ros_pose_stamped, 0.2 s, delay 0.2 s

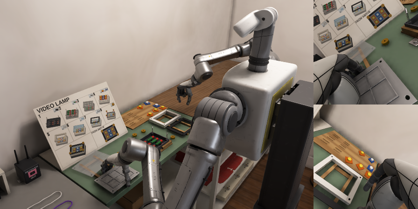R 540 -311 123, 0 0 -100, 100 0 0, 22, tips 14 24 134, 17 77 136, 7 47 80, -11 43 72. L 466 288 14, 2 0 -100, -100 1 -2, 104, tips 8 16 131, 25 -117 133, 7 -115 134, -11 -115 131. Base. Camera -246 914 830, 56 -70 -45, -78 -63 1
right_pose: {position: {x: 0.5404, y: -0.3110, z: 0.1228}, orientation: {x: -0.707, y: -0.707, z: 0.000, w: 0.001}}
right_gripper: {position: 0.0215}
right_thumb: {thumb_x: 0.0142, thumb_y: 0.0240, thumb_z: 0.1343}
right_index: {index_x: 0.0167, index_y: 0.0766, index_z: 0.1357}
right_middle: {middle_x: 0.0069, middle_y: 0.0469, middle_z: 0.0805}
right_ring: {ring_x: -0.0109, ring_y: 0.0432, ring_z: 0.0717}
left_pose: {position: {x: 0.4657, y: 0.2878, z: 0.0137}, orientation: {x: -0.704, y: 0.710, z: -0.006, w: 0.010}}
left_gripper: {position: 0.1037}
left_thumb: {thumb_x: 0.0081, thumb_y: 0.0156, thumb_z: 0.1308}
left_index: {index_x: 0.0253, index_y: -0.1170, index_z: 0.1330}
left_middle: {middle_x: 0.0066, middle_y: -0.1151, middle_z: 0.1342}
left_ring: {ring_x: -0.0115, ring_y: -0.1150, ring_z: 0.1307}
base: {forward: 0.0000, left: 0.0000, turn_left: 0.000}

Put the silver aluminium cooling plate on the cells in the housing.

right_pose: {position: {x: 0.5405, y: -0.3109, z: 0.1228}, orientation: {x: -0.707, y: -0.707, z: 0.000, w: 0.001}}
right_gripper: {position: 0.0220}
right_thumb: {thumb_x: 0.0142, thumb_y: 0.0236, thumb_z: 0.1347}
right_index: {index_x: 0.0166, index_y: 0.0768, index_z: 0.1357}
right_middle: {middle_x: 0.0068, middle_y: 0.0472, middle_z: 0.0808}
right_ring: {ring_x: -0.0101, ring_y: 0.0432, ring_z: 0.0713}
left_pose: {position: {x: 0.4655, y: 0.2877, z: 0.0141}, orientation: {x: -0.704, y: 0.710, z: -0.006, w: 0.009}}
left_gripper: {position: 0.0968}
left_thumb: {thumb_x: 0.0075, thumb_y: -0.0060, thumb_z: 0.1348}
left_index: {index_x: 0.0248, index_y: -0.1048, index_z: 0.1356}
left_middle: {middle_x: 0.0066, middle_y: -0.1099, middle_z: 0.1343}
left_ring: {ring_x: -0.0115, ring_y: -0.1106, ring_z: 0.1317}
base: {forward: 0.0002, left: 0.0000, turn_left: 0.000}
